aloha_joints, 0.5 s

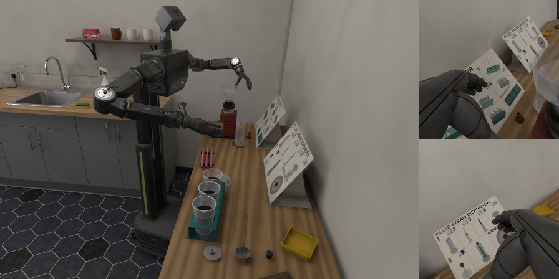R joints -47 73 21 127 -8 -5 150, 445 -274 322, 40 85 -34, 91 -42 1, 81, tips 13 -20 99, 18 98 99, 3 99 101, -10 99 97, -24 96 80. L joints -41 69 48 103 110 -64 -18, 399 441 330, -2 -39 -92, -96 28 -10, 81, tips 12 14 101, 18 -94 102, 3 -94 103, -11 -95 99, -24 -92 82. Torso joints 926. Base. Camera 854 -1370 808, -32 84 -43, 93 37 2
[-0.719, 1.199, 0.837, 1.799, 1.919, -1.120, -0.321, 1.00, 0.012, 0.014, 0.101, 0.018, -0.094, 0.102, 0.003, -0.094, 0.103, -0.011, -0.095, 0.099, -0.024, -0.092, 0.082, -0.824, 1.277, 0.365, 2.221, -0.132, -0.084, 2.614, 1.00, 0.013, -0.020, 0.099, 0.018, 0.098, 0.099, 0.003, 0.099, 0.101, -0.010, 0.099, 0.097, -0.024, 0.096, 0.080, 0.926, 0.000, 0.000, 0.000]

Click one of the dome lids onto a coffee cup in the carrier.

[-0.663, 1.175, 0.513, 1.605, 1.913, -0.968, -0.742, 1.00, 0.013, 0.016, 0.101, 0.018, -0.094, 0.102, 0.003, -0.095, 0.103, -0.011, -0.095, 0.099, -0.024, -0.092, 0.082, -0.815, 1.274, 0.355, 2.218, -0.135, -0.083, 2.613, 1.00, 0.013, -0.020, 0.099, 0.018, 0.098, 0.099, 0.003, 0.098, 0.101, -0.010, 0.099, 0.097, -0.024, 0.096, 0.080, 0.928, 0.000, 0.000, 0.000]
